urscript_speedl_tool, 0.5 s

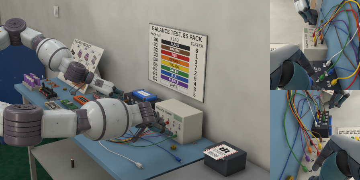R 137 679 1440, 73 62 30, -34 -7 94, 5, tips 22 40 153, 24 76 155, 9 53 91. L -85 644 1757, 58 62 53, -73 10 68, 5, tips 21 -40 154, 24 -76 155, 9 -55 91. Base. Camera 763, 0 32 95, 100 0 0

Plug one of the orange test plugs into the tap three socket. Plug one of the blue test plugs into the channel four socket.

speedl(in_tool([-0.005, -0.049, -0.020, 0.45, -0.05, 0.37]), a=5) # right
rq_move(245) # right
set_thumb([0.000, 0.000, 0.000]) # right
set_index([0.000, 0.000, 0.000]) # right
set_middle([0.000, 0.002, 0.003]) # right
speedl(in_tool([0.013, 0.077, -0.025, -0.46, -0.05, -0.37]), a=5) # left
rq_move(244) # left
set_thumb([0.000, 0.000, 0.000]) # left
set_index([0.000, 0.000, 0.000]) # left
set_middle([0.000, 0.000, 0.000]) # left
set_base([0.000, 0.000, 0.000])
